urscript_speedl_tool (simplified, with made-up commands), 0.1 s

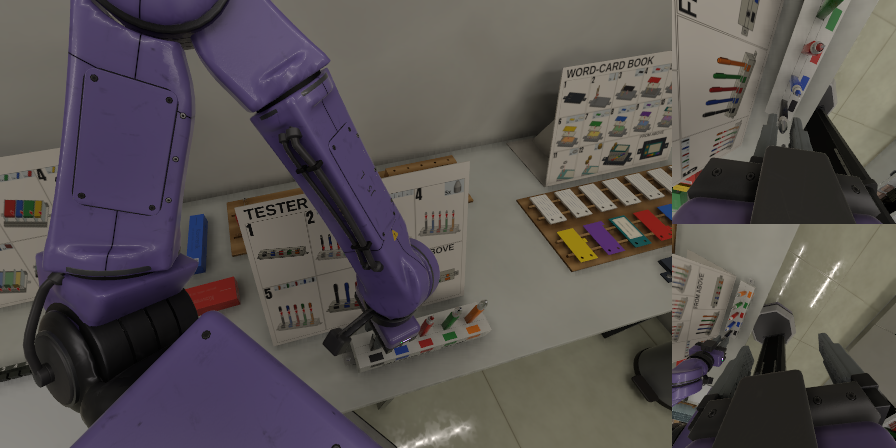R 346 254 83, 0 100 0, 81 0 -59, 94. L 70 542 170, 0 100 0, 44 0 -90, 21. Base. Head 36 54. Camera 671, 0 81 59, 100 0 0

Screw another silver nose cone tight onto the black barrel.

right: speedl(in_tool([0.000, 0.000, 0.000, 0.00, 0.00, 0.00]), a=5)
right: rq_move(0)
left: speedl(in_tool([-0.005, 0.002, 0.000, 0.06, 0.04, -2.21]), a=5)
left: rq_move(199)
set_base([0.000, 0.000, 0.00])
set_head([0.00, 0.00])
